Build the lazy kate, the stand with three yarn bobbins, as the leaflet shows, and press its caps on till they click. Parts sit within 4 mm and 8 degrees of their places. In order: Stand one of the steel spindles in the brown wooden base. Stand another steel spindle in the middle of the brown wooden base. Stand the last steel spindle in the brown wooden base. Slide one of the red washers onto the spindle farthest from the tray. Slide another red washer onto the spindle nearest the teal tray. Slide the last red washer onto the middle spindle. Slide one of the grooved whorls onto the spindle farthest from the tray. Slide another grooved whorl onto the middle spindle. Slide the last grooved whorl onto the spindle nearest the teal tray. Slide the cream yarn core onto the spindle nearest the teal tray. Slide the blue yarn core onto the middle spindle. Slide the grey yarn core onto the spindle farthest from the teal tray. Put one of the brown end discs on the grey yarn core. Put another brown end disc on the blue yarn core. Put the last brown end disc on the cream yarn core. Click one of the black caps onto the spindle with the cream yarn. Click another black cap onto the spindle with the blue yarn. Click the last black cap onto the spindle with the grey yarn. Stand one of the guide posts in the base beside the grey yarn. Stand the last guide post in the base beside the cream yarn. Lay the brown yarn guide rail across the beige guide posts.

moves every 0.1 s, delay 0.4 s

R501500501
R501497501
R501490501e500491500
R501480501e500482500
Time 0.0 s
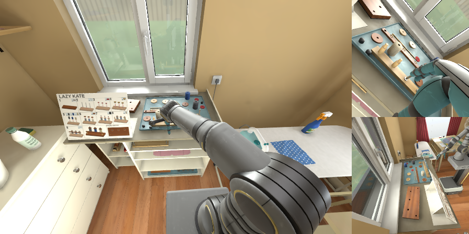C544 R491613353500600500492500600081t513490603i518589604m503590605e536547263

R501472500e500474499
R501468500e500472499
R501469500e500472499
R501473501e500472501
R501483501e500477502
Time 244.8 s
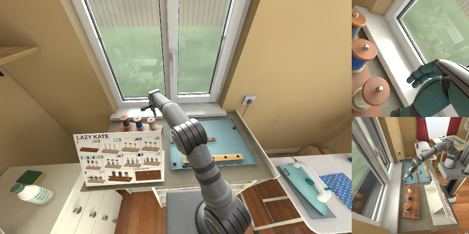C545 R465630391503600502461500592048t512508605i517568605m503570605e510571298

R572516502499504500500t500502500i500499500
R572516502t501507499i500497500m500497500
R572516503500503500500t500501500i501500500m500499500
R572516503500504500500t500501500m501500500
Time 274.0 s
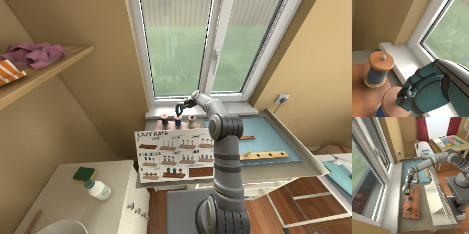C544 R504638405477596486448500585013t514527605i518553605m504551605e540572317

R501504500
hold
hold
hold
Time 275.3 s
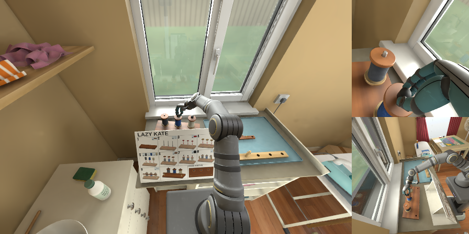C544 R504641406477596486448499586013t514527605i518553605m504551605e541572317

Rt500504499i500498499m500498499
Rt500499500i500501500m500501500
Rt500499500i500502500m500502500
Rt500498500i500502500m500502500
Rt500498500i500502500m500503500
Rt500494500i500505500m500506500
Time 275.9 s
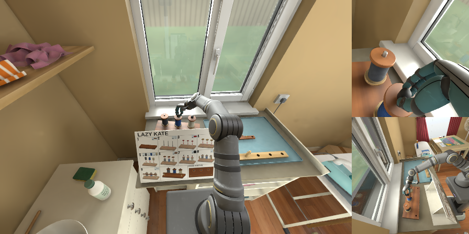C544 R504641406477596486448499585014t513526605i518553605m503551605e541572317

R501499500m500506500
hold
hold
Rm500501500
hold
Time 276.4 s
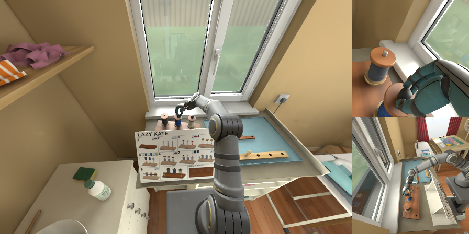C544 R504641406477596486448500585023t513521605i518557605m503556605e541572317

hold
R500489500
R500477500
R500459500
R500446500
R501435500
R501431499
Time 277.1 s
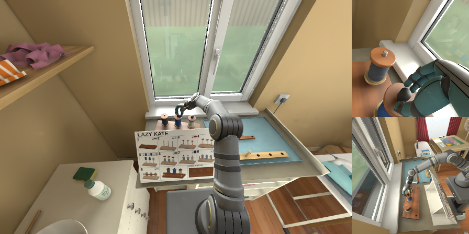C544 R504641406477596486448500585028t513519605i518560605m503559605e541572317

R505429495
R511432489t500501500i500499500
R521440479499500500500
R531451468
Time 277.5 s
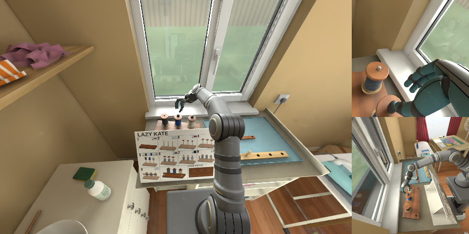C544 R504625406477596486448499585029t513519605i518560605m503559605e540569314

R540469459499500501500
R546484453499500502500
R549498450
R551505449498500501500
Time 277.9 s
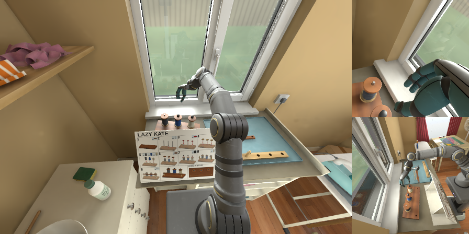C544 R507602403477596487448499586028t513519605i518559605m503559605e540565310

R551509449498500501500
R551510449
R550511448498499502500
R550511449
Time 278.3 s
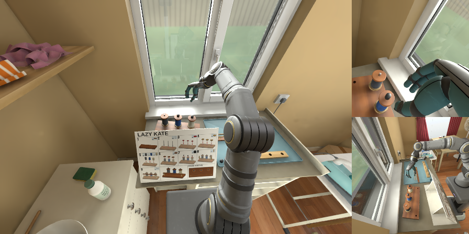C544 R520594389475596486448499586027t513520605i518559605m503559605e544555296

R550511449
R550511449498500501500
R550514449
R549518451498500502500
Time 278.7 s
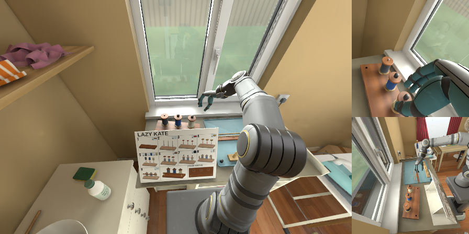C544 R537597372474595485449500586027t513520605i518559605m503559605e545549283

R546529455
R541539460
R532552468499500501500
R523560477
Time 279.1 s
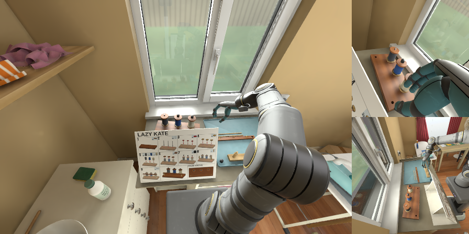C544 R554601355473595484449500586027t513520605i518559605m503559605e544548275

R514567486499500500500
R507570493
R503571498
R501571499
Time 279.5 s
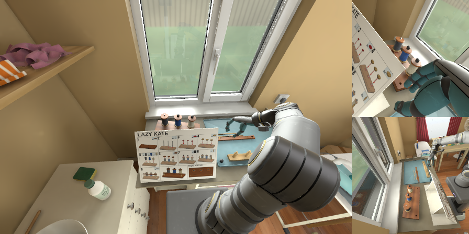C544 R568612341471594483449499586027t513520605i518559605m503559605e546548274

R500570500
R500567500
R500556500
R500544500
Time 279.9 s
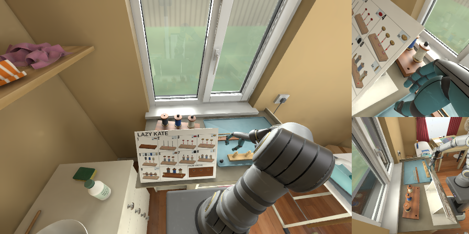C544 R571635337470594483448500586027t513520605i518559605m503559605e552550281

R500526500
R500513500
hold
hold
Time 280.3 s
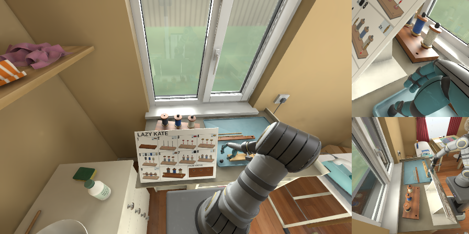C544 R571657337470594482448500586027t513520605i518559605m503559605e562556291

hold
R500507501
R500515501
R500522501
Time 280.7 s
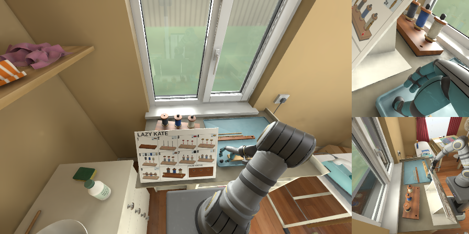C544 R571664337471594482448500586027t513520605i518559605m503559605e565559294

R500523501
R500517501
hold
hold
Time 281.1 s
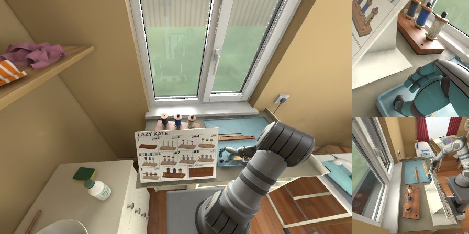C544 R571667337471594482449500586027t513520605i518559605m503559605e566560295

Rt500503500i500498500m500497500
Rt500505500i500495500m500495500
Rt500505500
Rt499505500i500495500m500495500
